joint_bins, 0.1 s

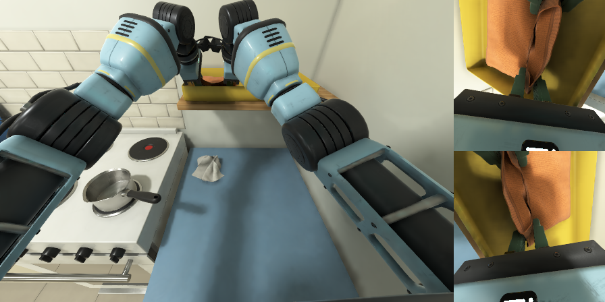R joints 111 -12 -26 35 19 -91 -62, 721 -39 1231, 57 6 -82, 82 -5 56, 16. L joints 115 -1 -53 36 53 -84 -65, 729 63 1228, 54 -15 -83, -83 7 -56, 16. Torso joints 471. Base. Head -3 40. Camera 155 -4 1400, 76 -4 -64, -5 -100 0

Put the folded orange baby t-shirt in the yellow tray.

129 127 128 126 128 129 128 58 129 128 128 127 128 128 127 53 128 128 128 128 128 128
